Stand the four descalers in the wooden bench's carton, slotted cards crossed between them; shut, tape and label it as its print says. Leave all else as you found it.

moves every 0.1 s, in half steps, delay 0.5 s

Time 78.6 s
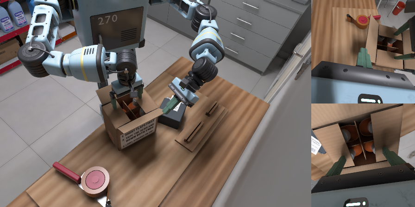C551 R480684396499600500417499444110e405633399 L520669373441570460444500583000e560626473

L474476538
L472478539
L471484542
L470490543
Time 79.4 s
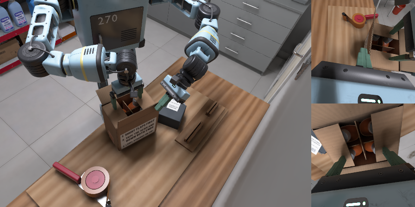C551 R480684396500600500417500444110e405633399 L512670381442571460444500583000e564626476

R484460509 L488546519e502518503
R468436516500500500473 L491548512e500522500
R451436531 L496534505e497514499
R434456546500500500473 Le497508499
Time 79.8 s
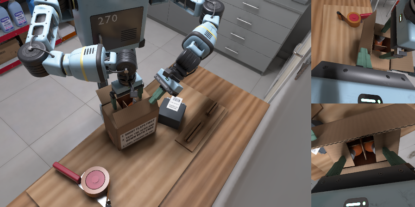C551 R480684396500600500417500444110e405633399 L506672389442570459443501582000e569624481

R425478558 L501510502
R424498565
R438524557
R459552538
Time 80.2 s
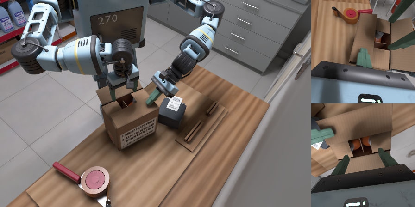C551 R476673400500600500417500444080e402629399 L504679393441570459443500582000e570627482

R483558515
R502546492
R515518478
R520488474
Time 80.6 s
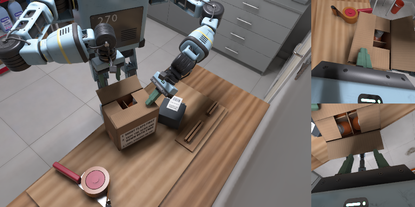C551 R460670412500600499418500443060e388627399 L503680393441570460444500583000e570628482

R521470472e518478494
R524470465e519476493
R526476462
R530482460
